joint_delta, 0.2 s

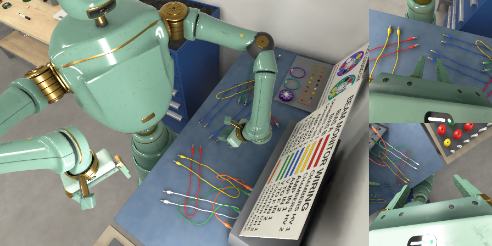R joints 120 48 -100 109 -108 115 -159, 419 -223 405, 0 0 -100, 0 -100 0, 110. L joints 83 40 -116 83 153 -97 80, 348 227 119, -63 -21 -74, -33 94 1, 28. Torso joints 428. Base. Camera 749 -115 993, -52 23 -82, 55 83 -11

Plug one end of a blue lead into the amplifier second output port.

L486549506527487563522500
